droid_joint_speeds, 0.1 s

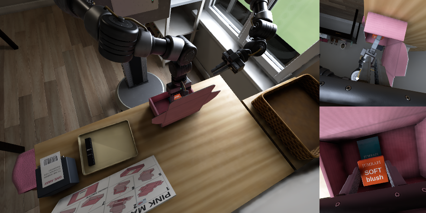R joints 94 -11 -114 83 -67 -7 4, 519 53 62, 24 0 -97, 2 -100 1, 55. L joints 71 64 -87 98 -33 45 48, 495 256 165, 0 -92 -38, 100 1 -1, 10. Torso joints 734. Base. Camera 796 -209 720, -38 22 -90, 42 91 4

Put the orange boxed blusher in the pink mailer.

[-0.13, 0.01, -0.07, -0.08, 0.11, -0.09, -0.07, 0.59, 0.00, 0.00, 0.00, 0.00, 0.00, 0.00, 0.00, 0.91, 0.000, 0.000, 0.000, 0.00]
